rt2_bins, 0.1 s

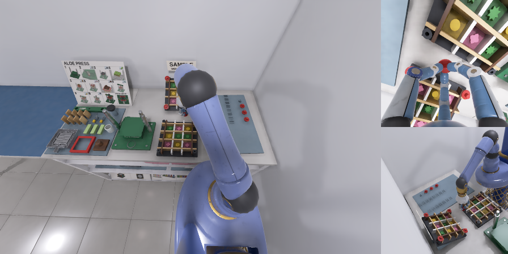R 533 200 100, 2 -1 -100, 1 100 -1, 11, tips 0 -12 146, 13 7 146, -11 6 146. Base. Head 1 57. Camera 10 153 734, 54 1 -84, 2 -100 0

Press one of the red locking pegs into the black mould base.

0 123 147 127 128 128 128 255 128 128 128 128 128 128 128 128 128 128 128 128 128 128
